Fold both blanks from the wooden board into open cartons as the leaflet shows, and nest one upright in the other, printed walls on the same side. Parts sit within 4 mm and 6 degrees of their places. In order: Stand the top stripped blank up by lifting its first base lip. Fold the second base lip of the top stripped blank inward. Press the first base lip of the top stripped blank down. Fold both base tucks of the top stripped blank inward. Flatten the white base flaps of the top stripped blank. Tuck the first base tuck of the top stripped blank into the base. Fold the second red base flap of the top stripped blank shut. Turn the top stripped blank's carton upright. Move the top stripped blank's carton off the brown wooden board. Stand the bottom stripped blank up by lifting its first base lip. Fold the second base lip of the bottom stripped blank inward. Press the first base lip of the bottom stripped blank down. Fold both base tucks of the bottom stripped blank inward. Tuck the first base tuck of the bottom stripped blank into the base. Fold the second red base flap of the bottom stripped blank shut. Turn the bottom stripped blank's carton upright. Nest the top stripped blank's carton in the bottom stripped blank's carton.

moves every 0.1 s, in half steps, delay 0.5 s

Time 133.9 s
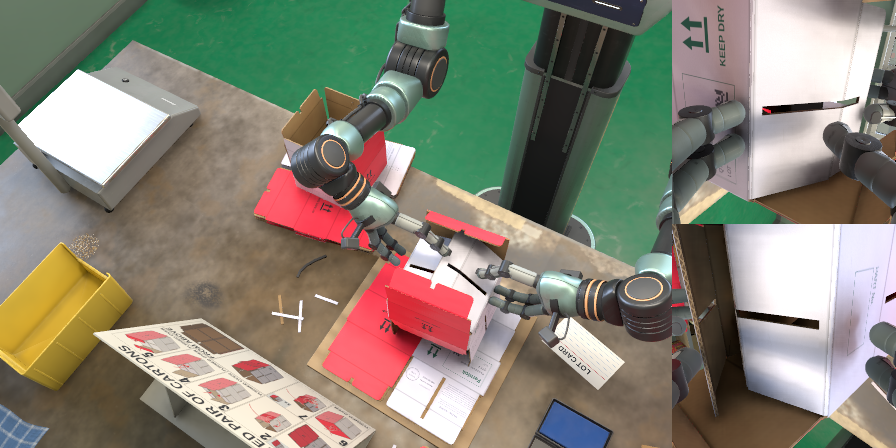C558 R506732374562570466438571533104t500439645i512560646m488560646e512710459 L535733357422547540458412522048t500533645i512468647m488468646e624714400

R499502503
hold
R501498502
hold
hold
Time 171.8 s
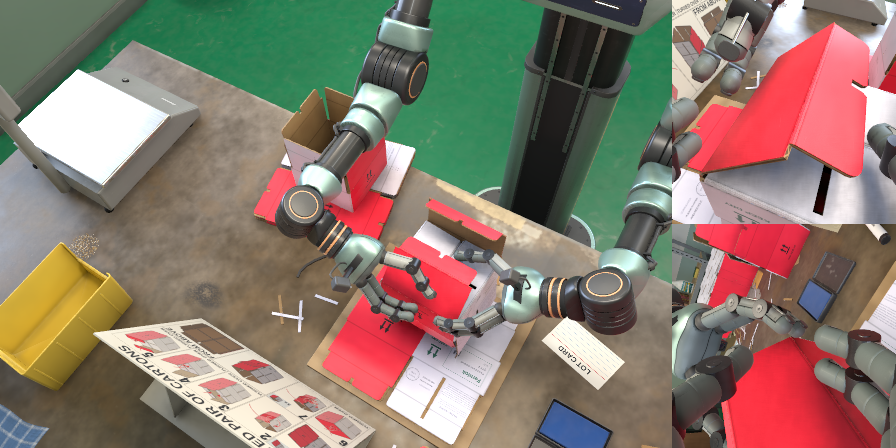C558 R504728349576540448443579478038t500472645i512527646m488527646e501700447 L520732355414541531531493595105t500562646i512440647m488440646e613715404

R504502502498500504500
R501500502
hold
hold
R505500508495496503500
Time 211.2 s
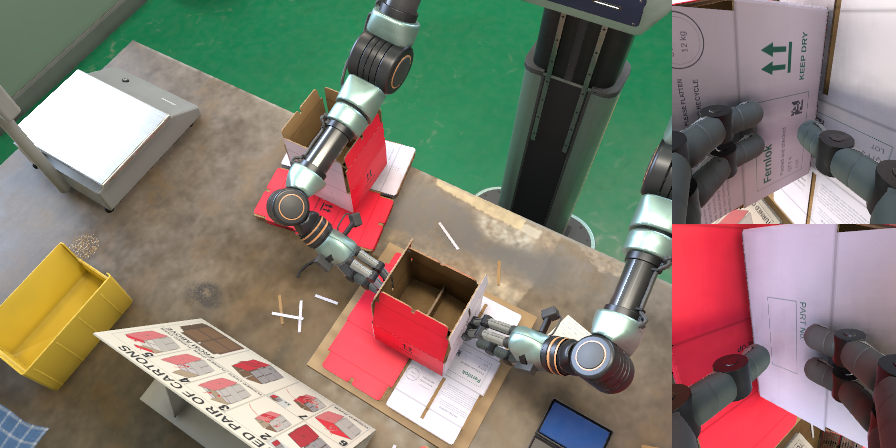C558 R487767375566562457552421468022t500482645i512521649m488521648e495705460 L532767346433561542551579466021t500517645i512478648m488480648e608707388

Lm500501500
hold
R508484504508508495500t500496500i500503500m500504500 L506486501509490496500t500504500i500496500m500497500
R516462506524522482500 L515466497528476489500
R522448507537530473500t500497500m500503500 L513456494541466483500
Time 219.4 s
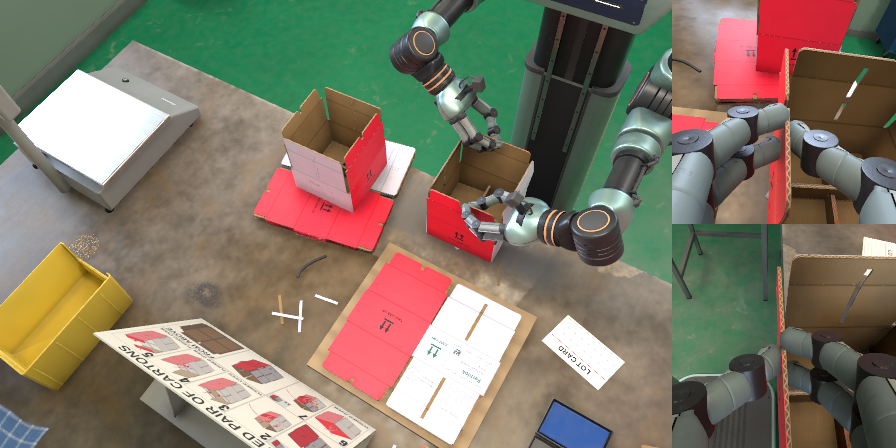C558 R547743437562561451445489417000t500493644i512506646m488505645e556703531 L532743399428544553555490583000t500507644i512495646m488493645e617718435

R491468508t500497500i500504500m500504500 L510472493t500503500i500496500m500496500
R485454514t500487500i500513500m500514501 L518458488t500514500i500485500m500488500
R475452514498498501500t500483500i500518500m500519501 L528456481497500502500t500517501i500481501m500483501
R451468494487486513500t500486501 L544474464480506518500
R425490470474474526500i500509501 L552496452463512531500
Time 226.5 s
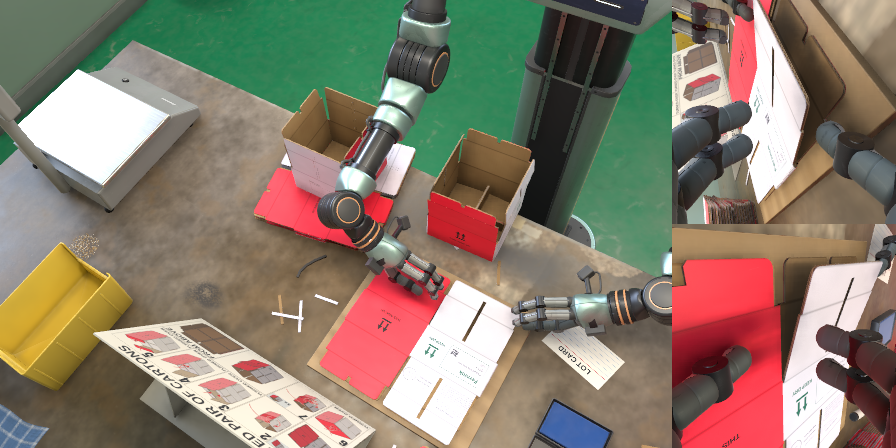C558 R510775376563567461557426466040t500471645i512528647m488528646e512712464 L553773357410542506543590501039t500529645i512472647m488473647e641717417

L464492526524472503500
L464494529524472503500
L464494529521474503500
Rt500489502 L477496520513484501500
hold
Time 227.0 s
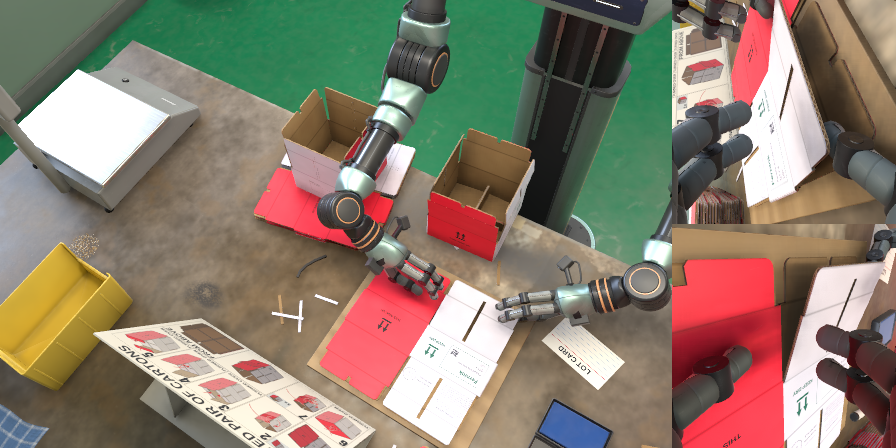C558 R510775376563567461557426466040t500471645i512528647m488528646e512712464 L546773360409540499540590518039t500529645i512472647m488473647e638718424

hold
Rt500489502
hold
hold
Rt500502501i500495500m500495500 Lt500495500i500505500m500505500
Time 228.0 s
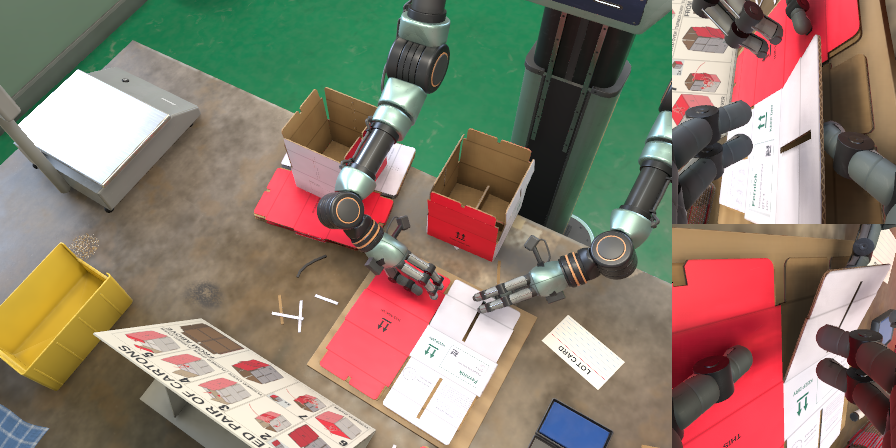C558 R509775376563567461557426466039t500472645i512528647m488528646e512712464 L537771367409540486530585544039t500529645i512472647m488473647e631719437

R474454522t500495501i500503501m500502501 Lt500495500i500505500m500505500
R448440534503502498500 L499498503t500495500i500505500m500505500
R438444522516516487500 Lt500495500i500505500m500505500
R439456502528532477500 Lt500495500i500506500m500505500
R441460491535538473500 Lt500495500i500506500m500505500
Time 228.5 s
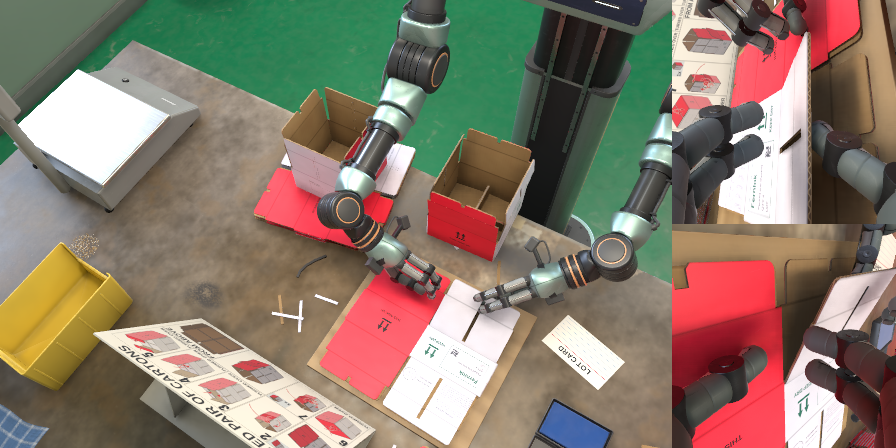C558 R510774376563567461557426465017t500484643i512517645m488518645e513713464 L537772366409539487530585544024t500521645i512480647m488480647e631719436

R442460488536538471500 Lt500495500i500506500m500505500
R445460489536538471500 Lt500495500i500506500m500505500
R446462490535538473500 L502496503t500495500i500506500m500506500
R444460491537540473500 L503486505502502499500t500495500
R447460492536538474500 L505472508507502496500t500489494i500509495m500509495
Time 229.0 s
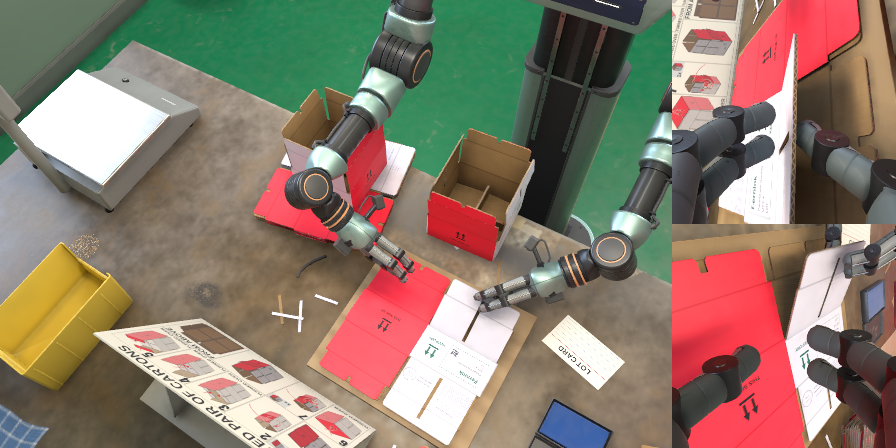C558 R495761380564566460542427446029t500476645i512522647m488522647e505712468 L537771367409539487530585544009t500514645i512487647m488488647e631719436

R446460490535538473500 L511446517518502491500t500477486i500519489m500517490
R443462490535538473500 L516420525526502485500t500469477i500527483m500523485
R446462490536538474500 L515412519530502483500t500470479i500526484m500522487
R444460491537540473500 L508410509531502482500i500527484
R446460490535538473500 L503412501530502483500m500523487
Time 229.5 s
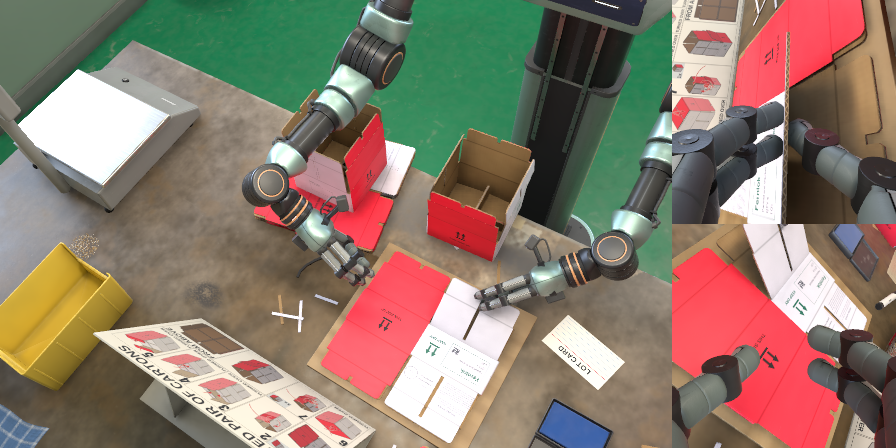C558 R480751377566562458498446416029t500476645i512523647m488522647e492705463 L537770367409540488531584545000t500509646i512493648m488493647e632719436

R447462489534536475500 L498410494530500483500
R470478494522522486500 L495414492531500482500
R493490500507508496500 L495416492531500482500
L495422489531500482500
L489428483531502485500
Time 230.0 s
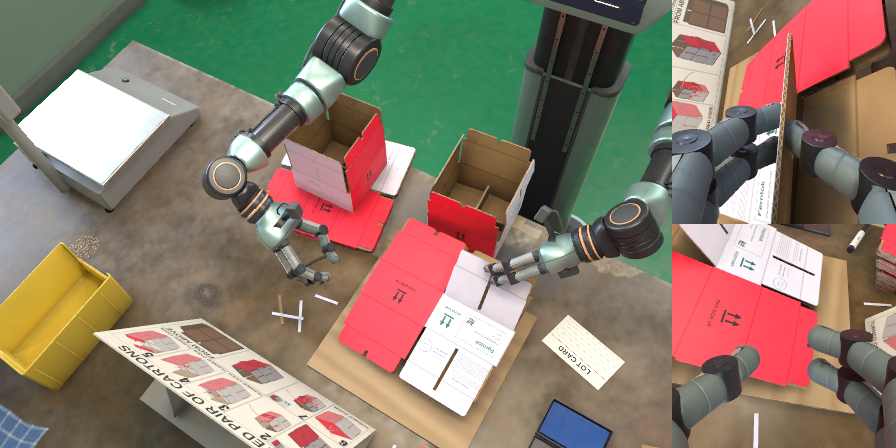C558 R464740373567559455455483412029t500476645i512523647m488522647e481694457 L540749371416555501543565563000t500507644i512494646m488495645e634718438

L472434468531502485500
L455442453531502485500
L447456444531502485500
L444474441530500483500
L445484438528500481500
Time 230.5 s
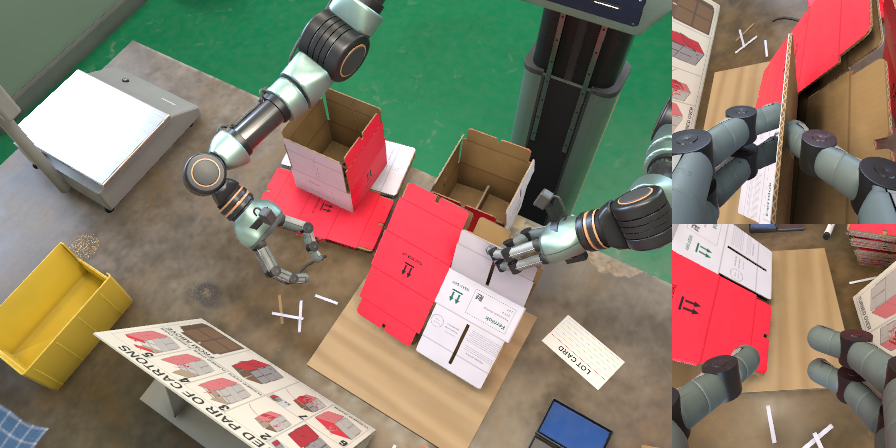C558 R458736372566559453443499418029t500476645i512523647m488522647e476688454 L539727369427566518551536578000t500507644i512494647m488495645e625719422

L449490440525500484500
L468494459517498489500
hold
L503498501
hold
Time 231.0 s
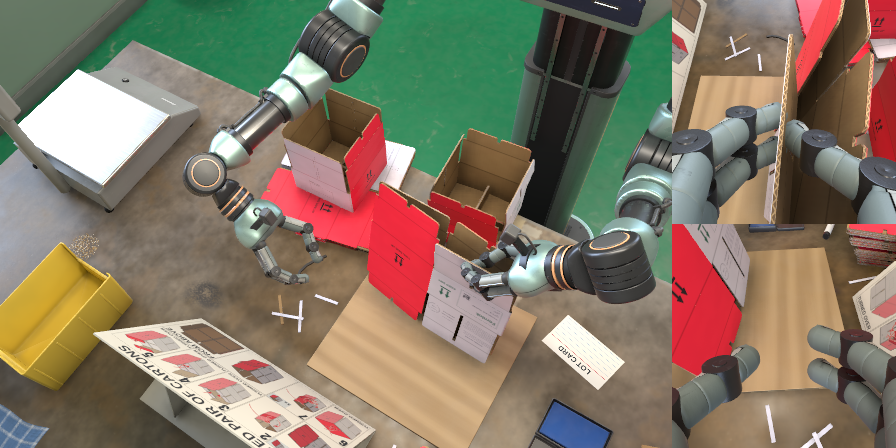C558 R458737372566559453443498418029t500476645i512523647m488522647e476688454 L525716355438568539555503583000t500507644i512494647m488495645e604709395

hold
Lt500471481m500522488
R503498501 L503500501
hold
R505496504
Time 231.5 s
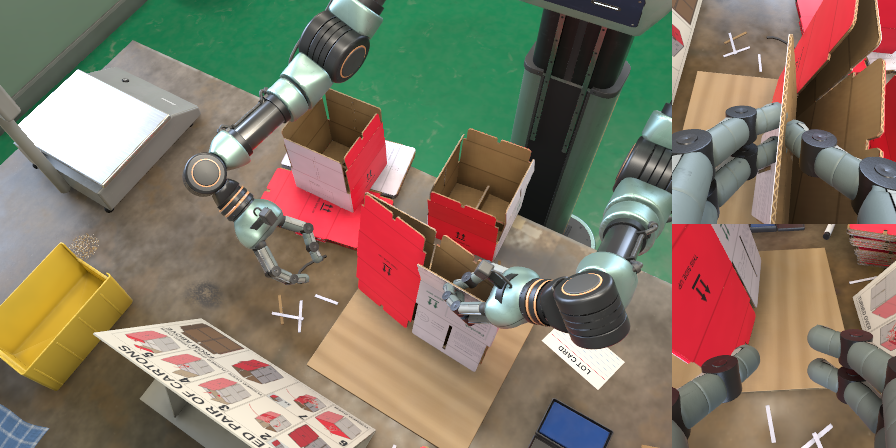C558 R458737372566559453443498418029t500476645i512523647m488522647e476689455 L520715348442568545555491583000t500507644i512494647m488495645e596700384

hold
hold
hold
R511502498 L495506511509506492500
R517508493 L489512517513510484500i500528483
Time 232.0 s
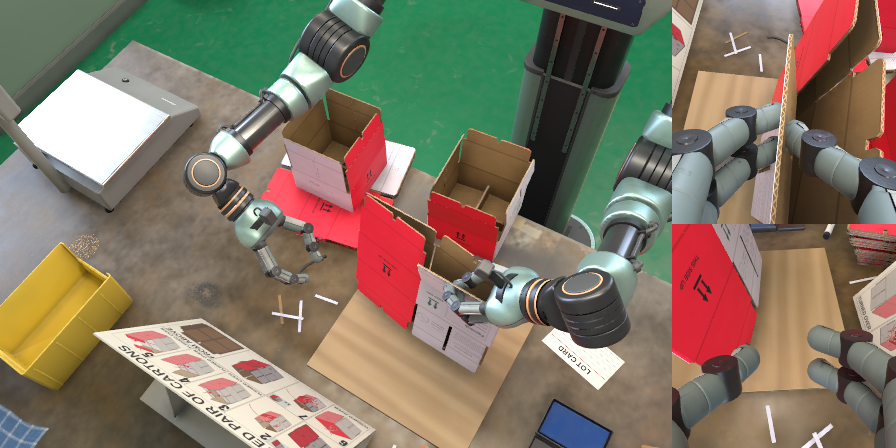C558 R458737372566559453443498418029t500476645i512523647m488522647e476688454 L520715348442568545555491583000t500507644i512494647m488495646e596700385

R519512492 L492510513508508487500
R517510493 L498510504
R519510492 L496508491501498502500
R520510494 L491504479498496504500
R519510492 L490504473496496505500
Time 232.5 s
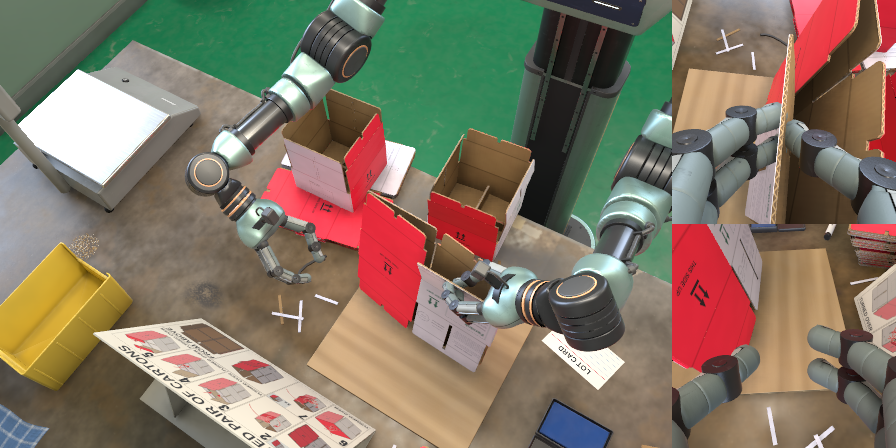C558 R459737372566559453443498418029t500476645i512523647m488522647e477689455 L519716349447569549557486581000t500507644i512494647m488495646e595699384

R517510493 L487506473498494504500
R517510493 L487508473498494504500
R517510493 L488508474495494503500
R517510493 L489508476495494503500
R520508494 L491510475493494504500
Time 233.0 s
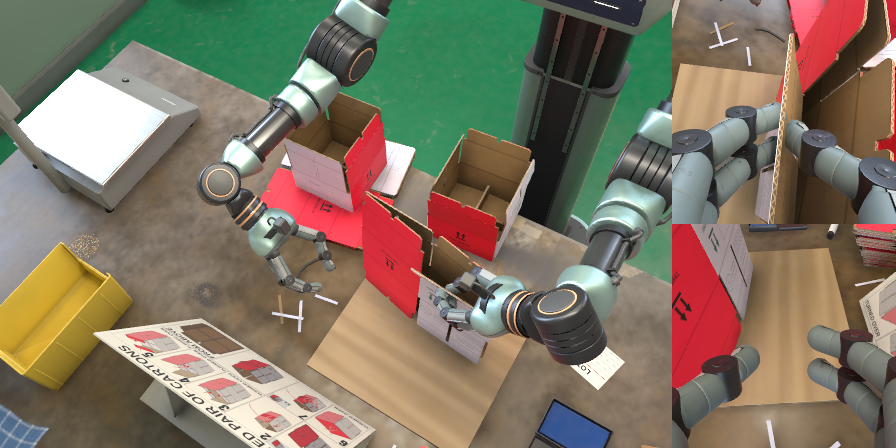C558 R463741369566559453443498418029t500476645i512523647m488522647e479690453 L516719347449569551557483581000t500506644i512494646m488495646e591695382

R520506501 L496518479487492509500
R522504512 L497522485480490513500
R531498532 L503514493483490511500
R540496550 L504502499492490505500
R549498556 L506500501497490502500
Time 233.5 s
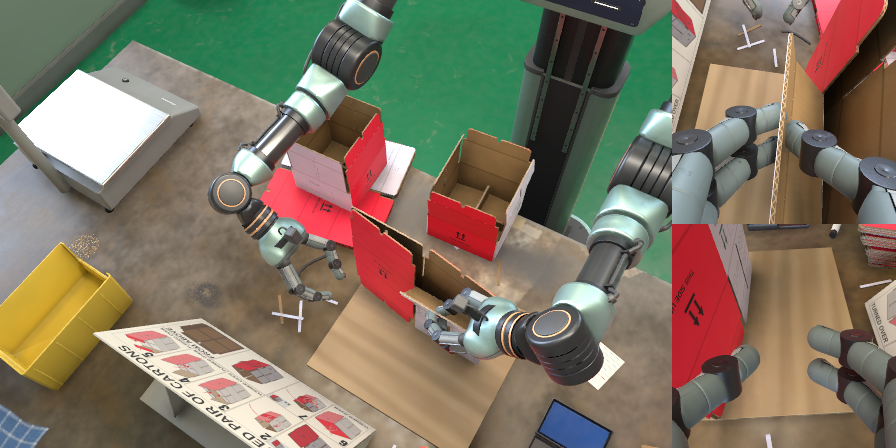C558 R467745367566559453443498418029t500476645i512523647m488522647e481691452 L512721339444569546553487584000t500507644i512494646m488495646e590691378

R555498550 L503500501498492501500
R561498541 L503502501498494501500
R566498531 L502502499497494502500
R570500523 L502502499497494502500
R573500517 L503502501497496502500
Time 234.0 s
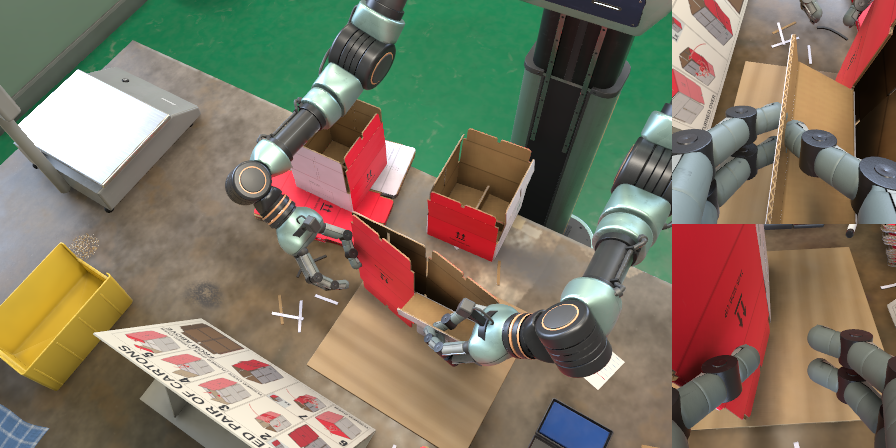C558 R475745374565559453443498418029t500476645i512523647m488522647e487701461 L512725335435569532546501589000t500506644i512494647m488495646e593697382

R575498508t500499501 L501502502497496502500
R574496497 L501502502497496502500
R571498487 L500502500497496502500
R571498480 L500502500497496502500
R569498474 L500504500497494502500
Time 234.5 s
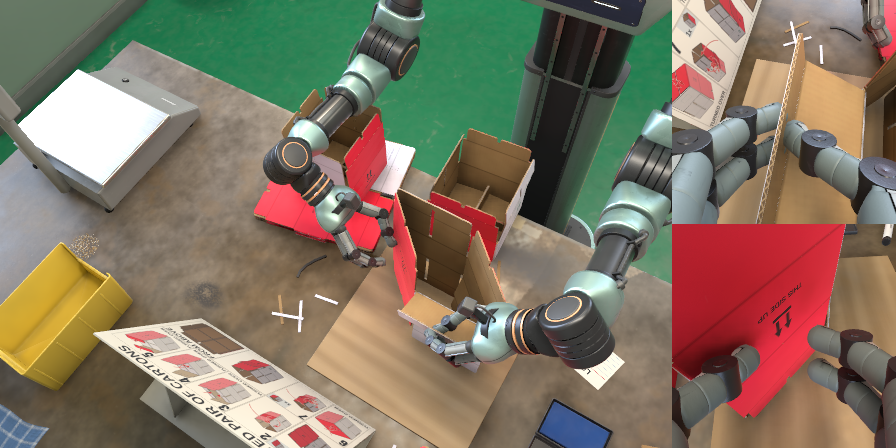C558 R493746383565559453443498418029t500476645i512523647m488522647e499712475 L512726335433569527541504591000t500506644i512494646m488494646e595699384

R567498468 L500504500495494503500
R547498476 L501500502497496502500
R519498490
R485498510
R450498530 Lt500472482i500528482
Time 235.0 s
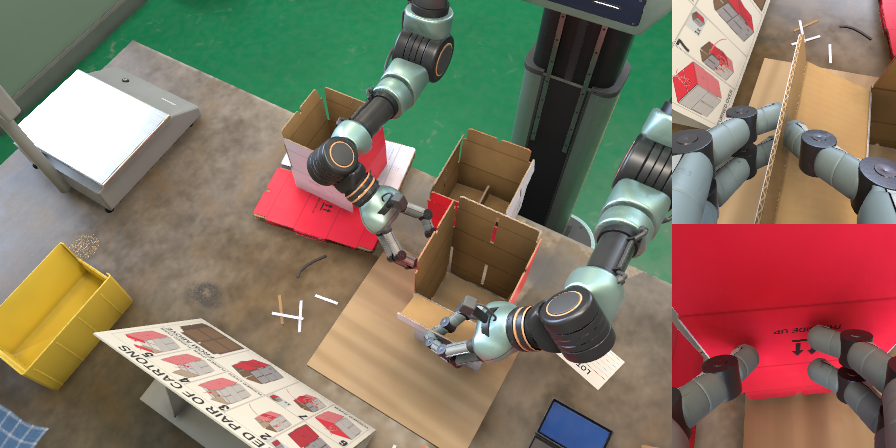C558 R512745380566559453443498418030t500475646i512523647m488522647e516716475 L511727334431569522538507592000t500506644i512494646m488494646e596701386

R432498538
R424498533
R417498523
R414498511
R420500502
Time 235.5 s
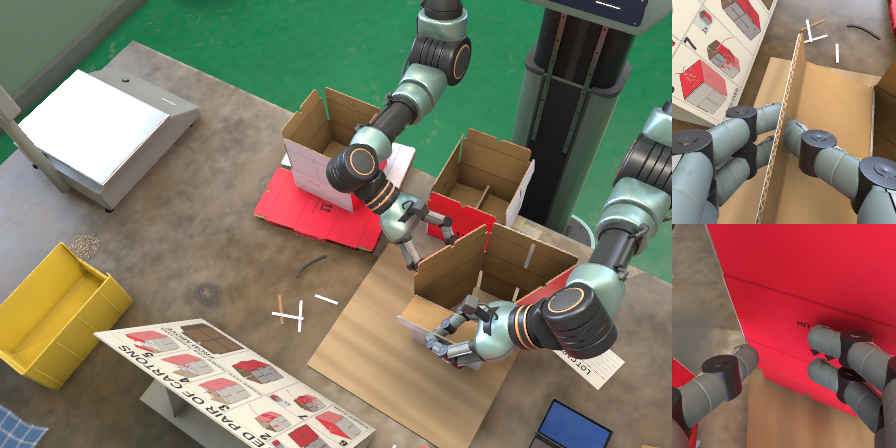C558 R517745377566559453443498418030t500475646i512523647m488522647e523716471 L512728334430569520535509593000t500506644i512494646m488494646e596702387

R433498496
R452478503496496501500
R473446520488490500500
R488424532487488499500
R493416536489492498500
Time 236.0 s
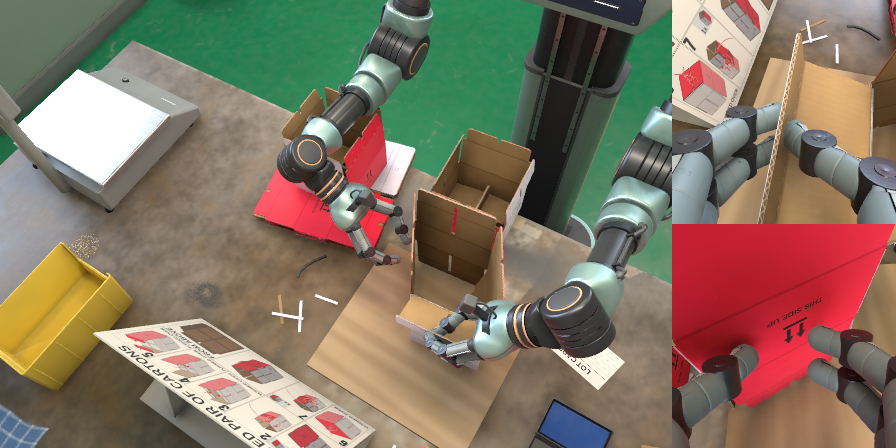C558 R495745383566559453443498418030t500475646i512523647m488522647e504714476 L511728334430569520535509593000t500506644i512494646m488494646e596702388

R500414536492494498500
R514414532493496500500
R531420522493496500500
R550426515493496500500
R569438503494498499500
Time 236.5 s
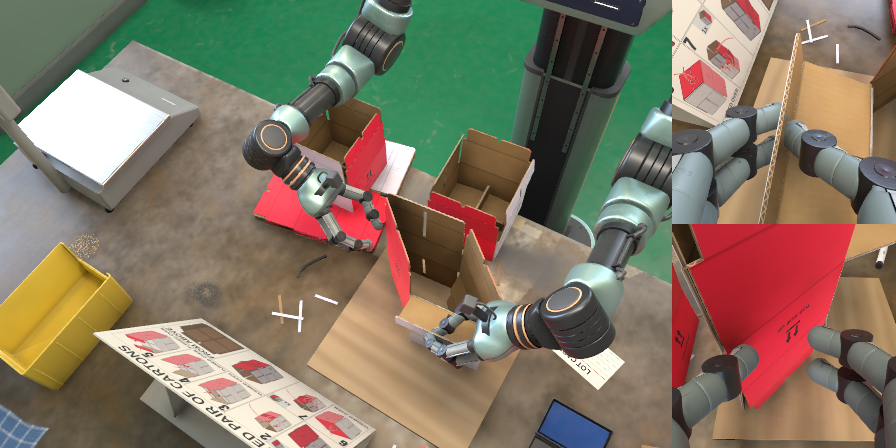C558 R485733387569555453449492415030t500475646i512523647m488522647e493710477 L511728334430569520535509593000t500506644i512494646m488494646e596702388

R580452491494500499500
R584466483494500499500
R588476478t500501499
R587486472497498499500
R586494467497498499500
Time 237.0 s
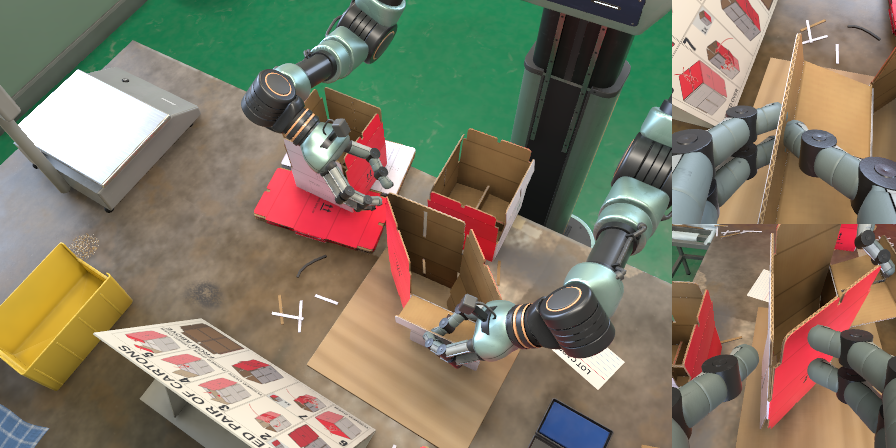C558 R492712393571552452451486414030t500475646i512523647m488522647e489710485 L511728334430569520535509593000t500506644i512494646m488494646e596702388

R564498477497500499500 Lt500473482i500529481
R526498492
R504498502
hold
hold
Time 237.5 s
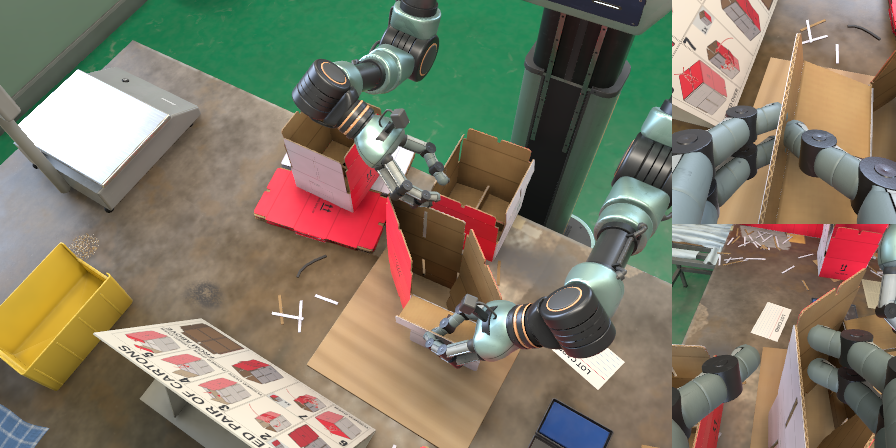C558 R516705387571550450452483414029t500476645i512523647m488522647e509715476 L511728334430569520535509593000t500506644i512494646m488494646e596702388

hold
R477508494499498503500
R453520490501498504500
R461530492
R482536495
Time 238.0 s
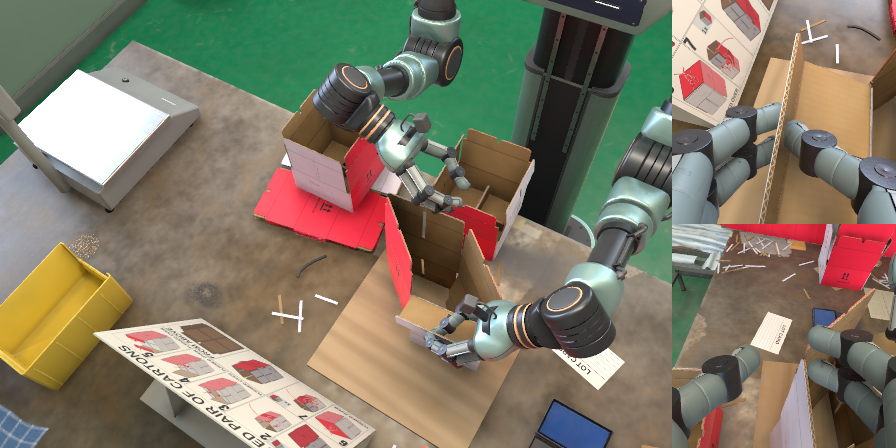C558 R521705385571549450451483414029t500476645i512523647m488522647e520716470 L511728334430569519535509593000t500506644i512494646m488494646e596702388

R497538495
R502534496 L504498502
R502520499
hold
hold
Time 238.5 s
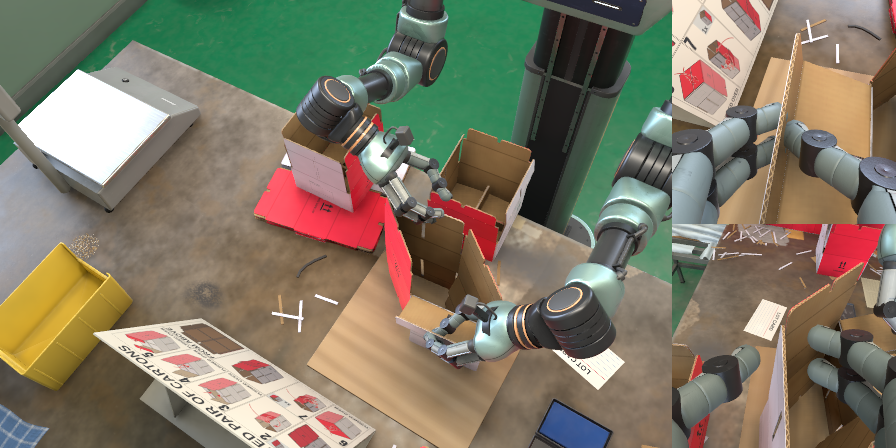C558 R514710383571551451453482414029t500476645i512523647m488522647e512715471 L511728334430569519535509593000t500506644i512494646m488494646e596702388

hold
Rm500501500
Rt500504500i500495500m500495500
hold
Rt500504500i500495500
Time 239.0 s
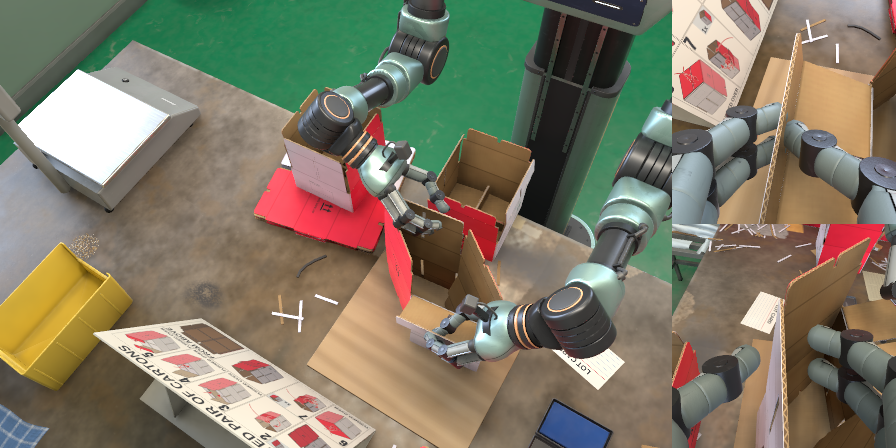C558 R513716382571551450453482414029t500476645i512523647m488523647e513716473 L511728334430569520535509593000t500506644i512494646m488494646e596702388

Rt500504500i500495500m500495500
Rt500504500i500495500m500495500
Rt500504500i500495500m500495500
Rt500504501i500495500m500495500
Rt500504501i500495500m500495500
Rt500504500i500495500m500495500
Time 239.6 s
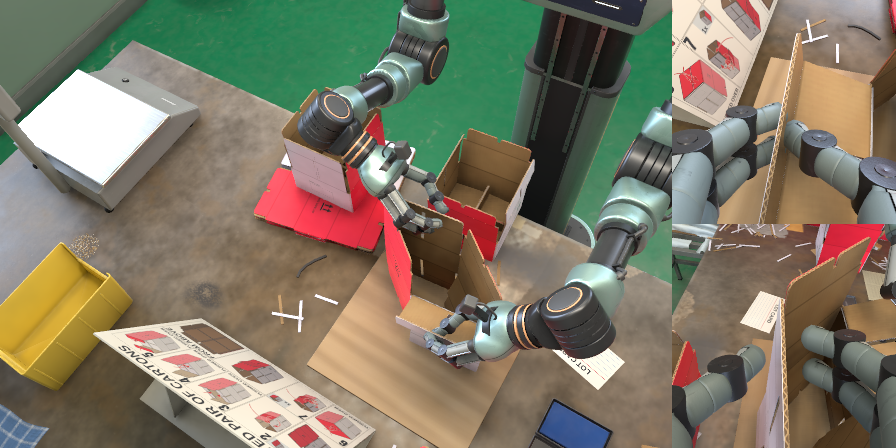C558 R513716382570551450452482414022t500480645i512518647m488519647e513716473 L511728334430569520535509593000t500506644i512494646m488494646e596702388

Rt500506500i500495500m500495500
Rt500506500i500495500m500495500
Rt500503500i500495500m500495500
Rt500511494i500490495m500492496
Rt500523486i500480489m500484491
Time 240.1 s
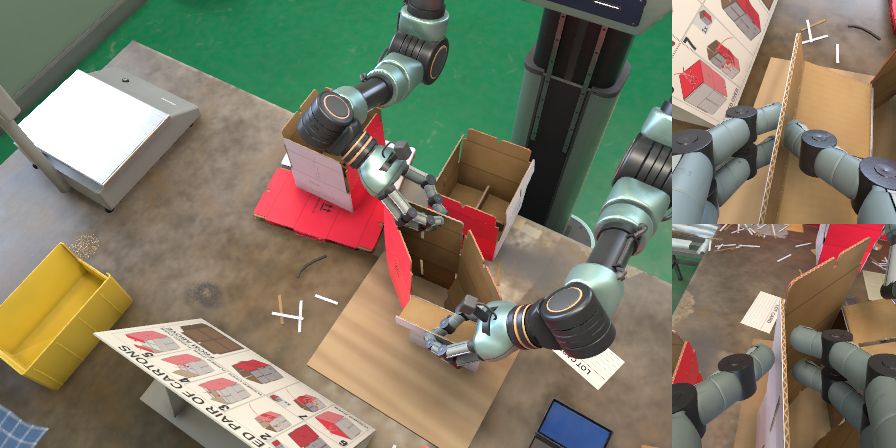C558 R513716382571551450452482414009t500486646i512511647m488512647e513716473 L511728334430569520535509593000t500506644i512494646m488494646e596702388

Rt500531478i500474484m500478486
Lt500473483i500530480m500523487
Rt500530480i500474485m500477487
hold
hold
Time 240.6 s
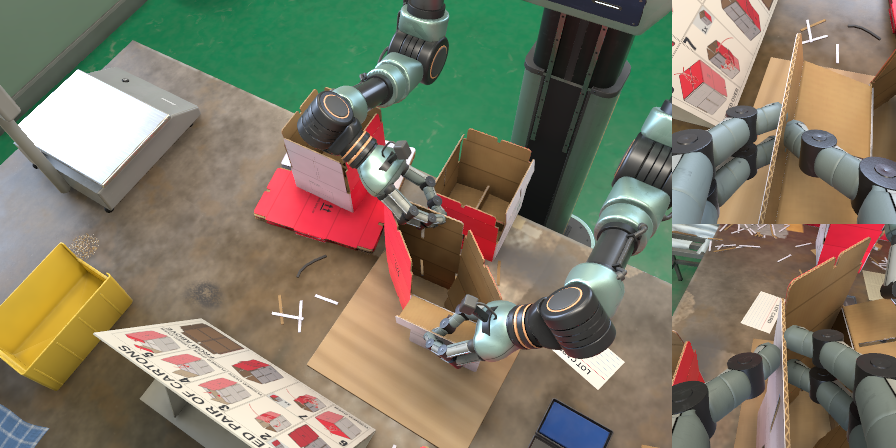C558 R513716382571551450452482414000t500490646i512507648m488505647e513716473 L511728334430569520535509593000t500506644i512494646m488494646e596702388

hold
R505498504
R514494517498500501500 L493492500498500501500
R524490530 L480486499
R525494524500498500500 L463490498497498499500
R526498514502494496500 L450496497499496498500
R526508514511492491500 L448506498499496498500
R529518519522492486500 L451514499499496498500
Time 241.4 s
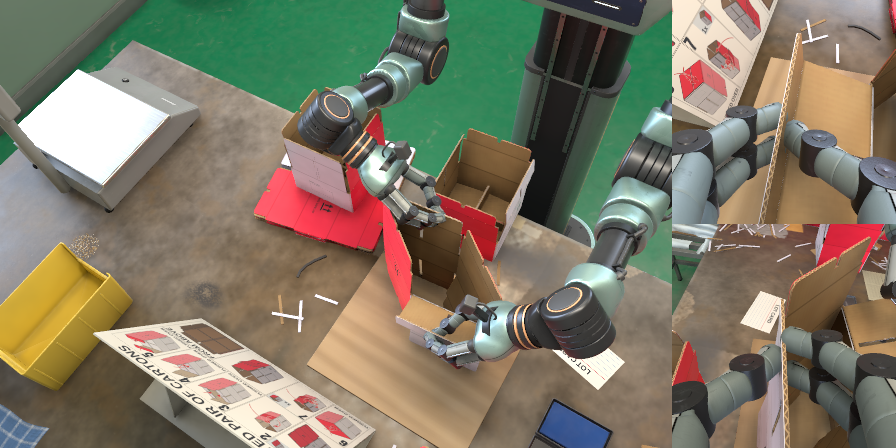C558 R514717382571551450452482414000t500492644i512506646m488504645e513716473 L511728334430569520535509593000t500506644i512494646m488494646e596702388

R529526522528494484500 L462520501
R524532522529494486500 L475522502497498499500
R519534521527494487500 L487518502
R512536518527496487500 L497514502498498501500
R507542514528498484500 L501514502
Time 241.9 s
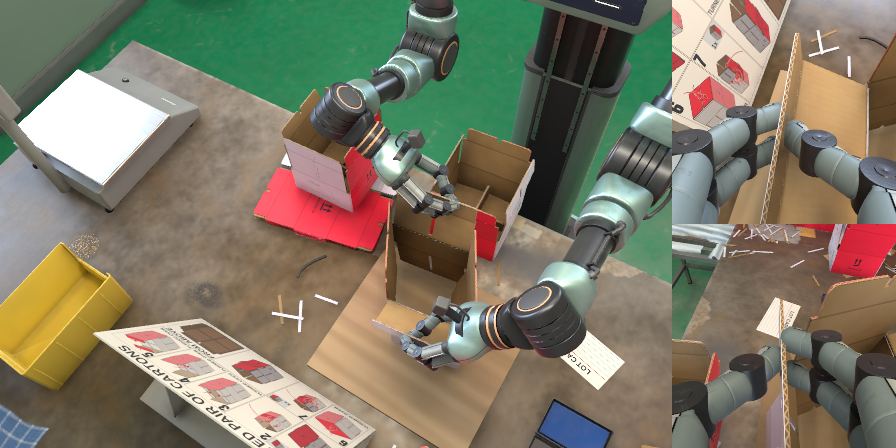C558 R520716387573550454455486412000t500492644i512506646m488505646e519717475 L501727333430569517533510594000t500506644i512494646m488494646e589697386

R504544509528500484500 L501516502498500501500
R502546503528500484500 L503516501
R500546500526500485500 L503514501498500501500
R500530500516500492500
L501500502
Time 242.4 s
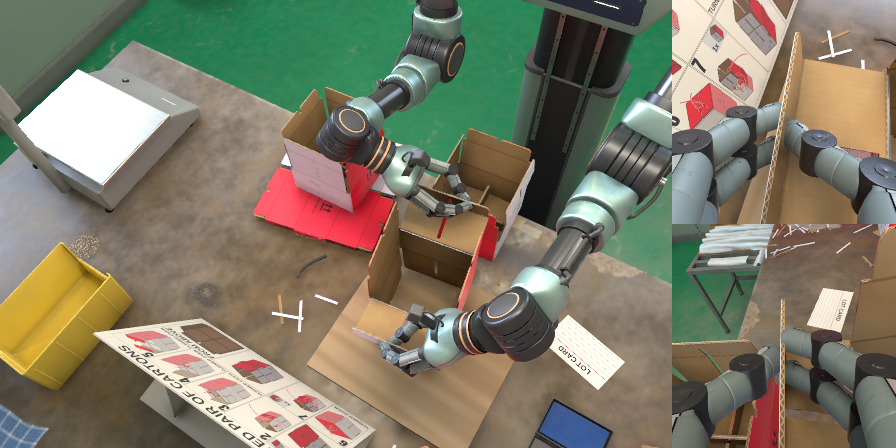C558 R526725393582549471459515410000t500492644i512506646m488505646e521717474 L494733333430570516532511594000t500506644i512494646m488494646e585694386

hold
R501510502 L501500502
hold
hold
R498500508494498502500t500526484i500478488m500481490 L506494498503496498500
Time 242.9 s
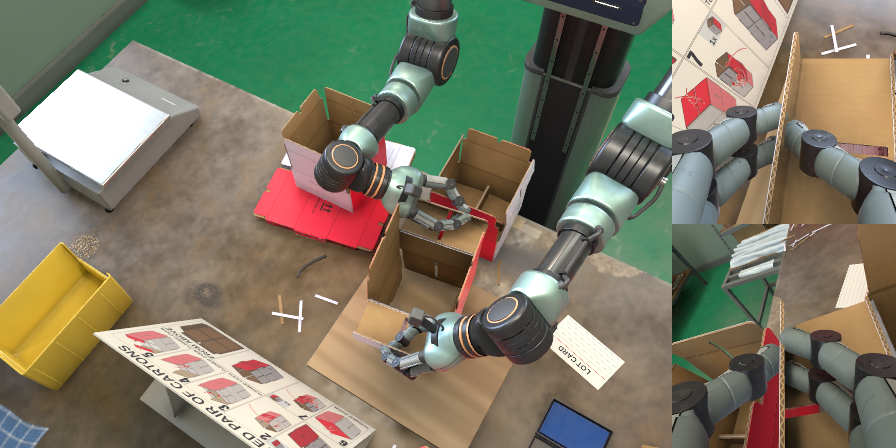C558 R526735393588544480462538416000t500492645i512506646m488504646e518716471 L494737333430570515532512594000t500506644i512494646m488494646e585695386

R494492513483494507500t500512494i500490495m500492496 L511490495507492496500
R494484516475490509500t500499500i500501500m500501500 L513488494508490497500
R495478515472490511500t500498500i500502500m500502500 L513488494508490497500
R494478513472488511500t500497500i500503500m500502500 L516486495509492496500t500474484
R493478512471488510500t500497500i500504500m500503500 L516486495508492497500
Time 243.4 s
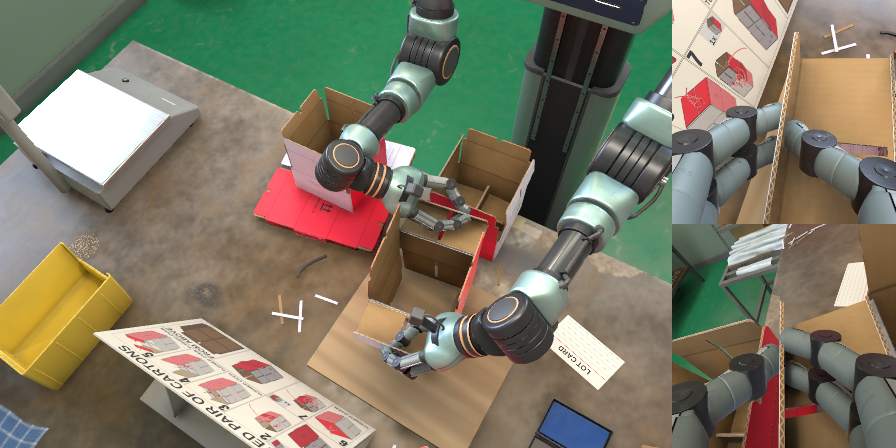C558 R526736393587544480462537415000t500492645i512506646m488504646e518716471 L494737333430570515532512594000t500506644i512494646m488494646e585695386

R491480508471488510500t500489500i500511500m500512500 L514488496508490497500
R489482509472486509500t500482500i500519500m500521500 L515490497509490496500
R489482509472486509500t500476500i500525500m500526500 L514490496509490499500
R487478509472486509500t500474500i500528500m500528500 L514490496507492500500
R477456515482494505500t500473500i500528500m500528500 L510492501504496499500
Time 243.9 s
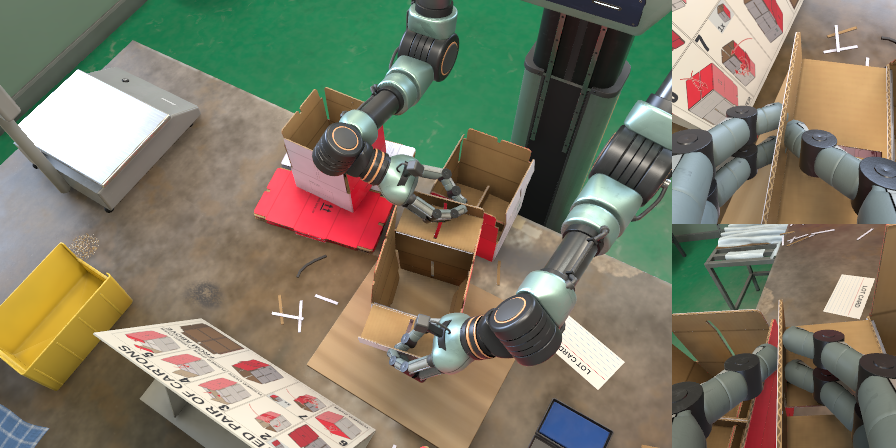C558 R524732396584548476466513407002t500489645i512508646m488507646e518717476 L497735331431571514524504597000t500507644i512494646m488494646e586695385

R462432522491502501500t500474500i500527500m500526500 L504496502502498499500
R451430527t500484500
R447440525
R468466516501500497500
hold
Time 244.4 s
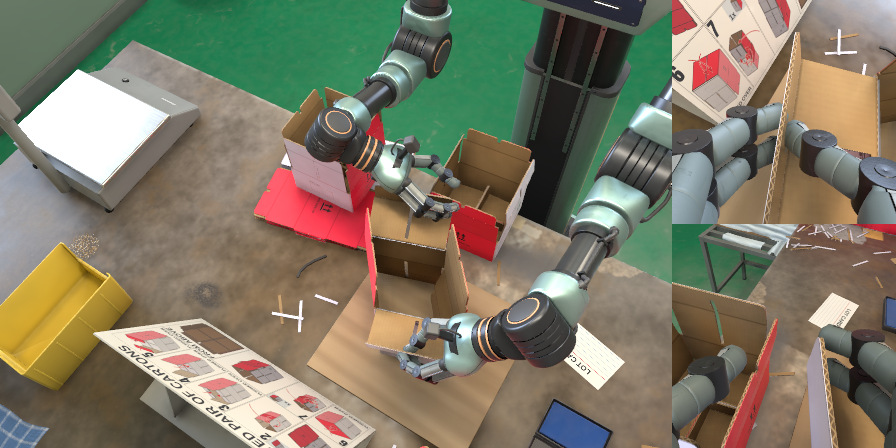C558 R521727398583549474479485403053t500464646i512533647m488534646e515717479 L501732329431571514516496599000t500507644i512494646m488494646e589696385

Rm500501500
hold
R503498501
Rt500499500
L502496503
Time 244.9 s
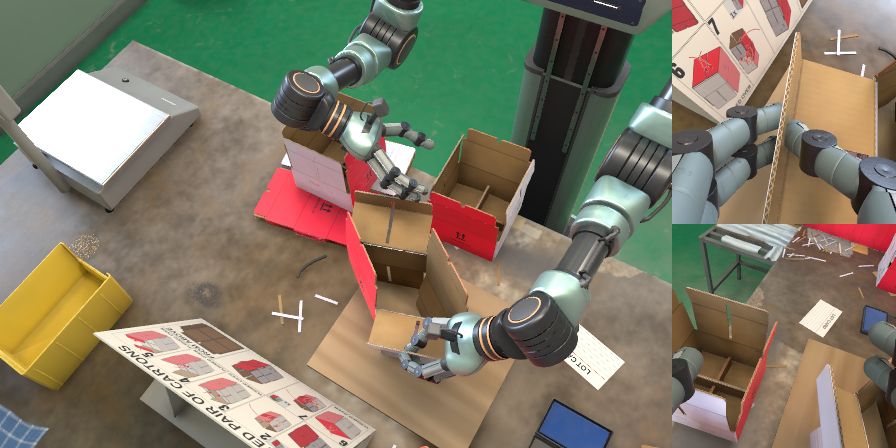C558 R509712404583548471478481404103t500440646i512560647m488559647e499714484 L501732329432572514515495599000t500507644i512494646m488494646e589696385

L502496503
hold
hold
R478490474509520499500
R454480444516538499500
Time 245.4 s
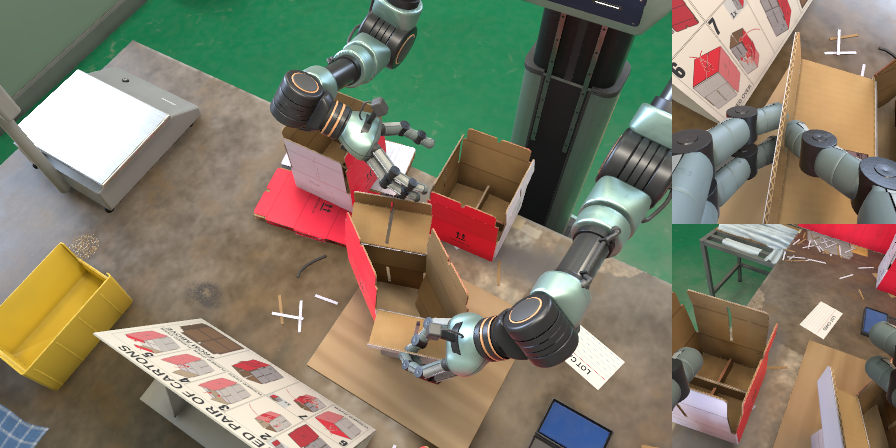C558 R509712404583548471478481404104t500439646i512560647m488560647e498714484 L501732329432572514515495599000t500507644i512494646m488494646e589696385

R446476433518544498500
R448476429517544496500
R452480426517544496500
R457488423517544496500
R459500424514542496500
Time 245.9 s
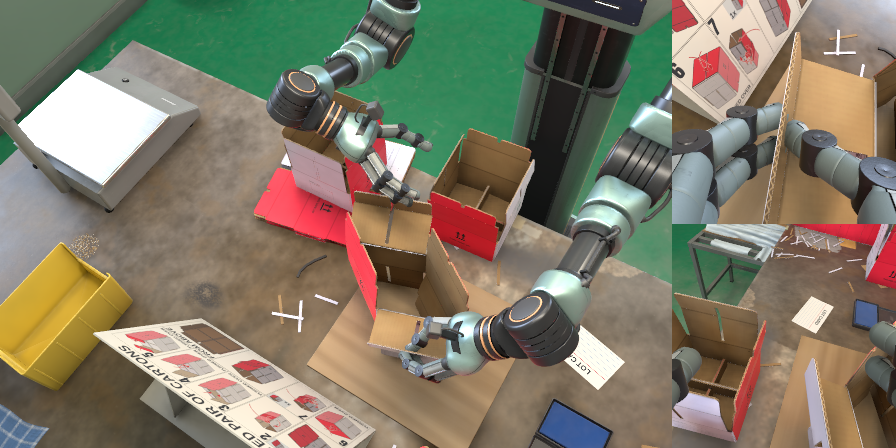C558 R506711399580549465468486406105t500439646i512560647m488560647e497713484 L501732329432572514515495599000t500507644i512494646m488494646e589696385

R459512424512540497500
R460528428511534498500
R460538428509530499500
R461544433507526500500
R460546440506522501500
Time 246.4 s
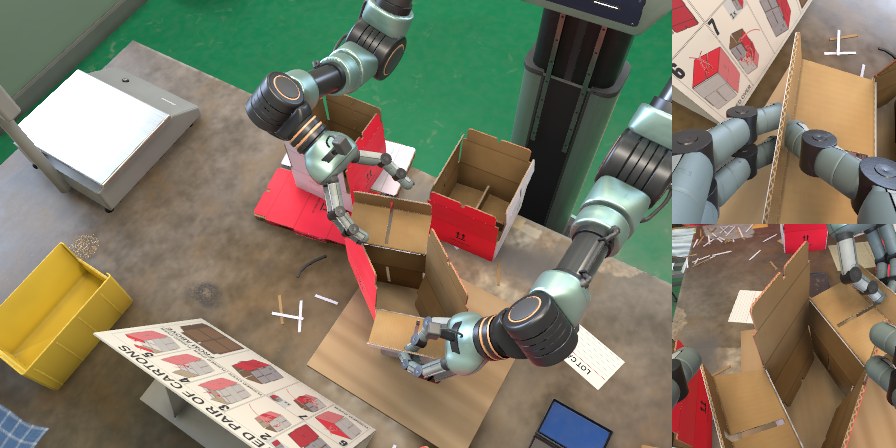C558 R491707378564553444433502426105t500439646i512560647m488560647e493709473 L501732329432572514515495599000t500507644i512494646m488494646e589696385

R469528463503514501500
R476506485
R480498494 Li500530479
R478498495
R478496495
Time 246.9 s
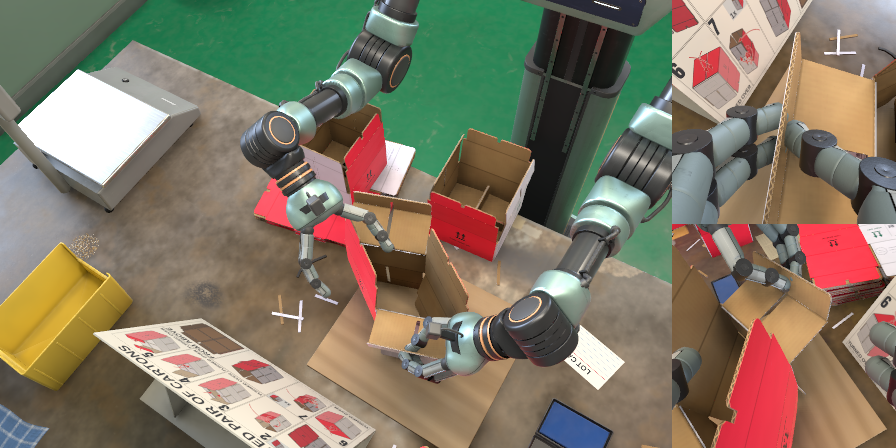C558 R479716358548557433415510448105t500439646i512560647m488560647e495706461 L501732329432572514515495599000t500507644i512494646m488494646e589696385

R481496493
R489496495
R501496502
R520490508
R534480519
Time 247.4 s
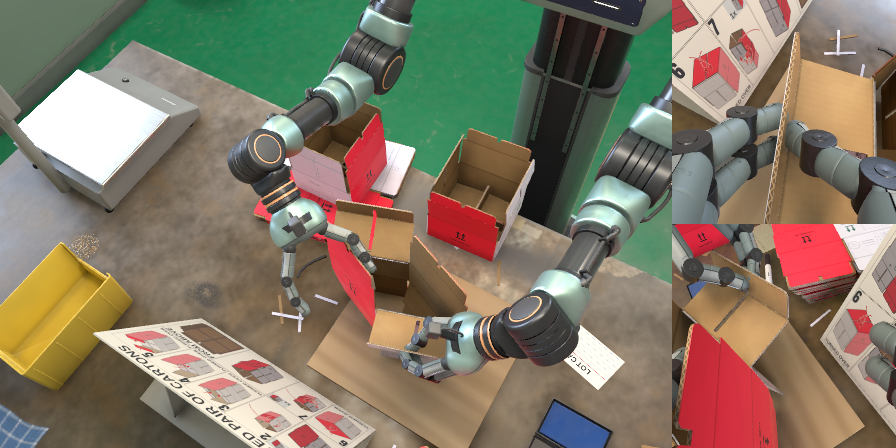C558 R472718353545558432413511452105t500439646i512560647m488560647e492702457 L501732329432572514515495599000t500507644i512494646m488494646e589696385

R523462535
R502450547
R496466534
hold
R503498501
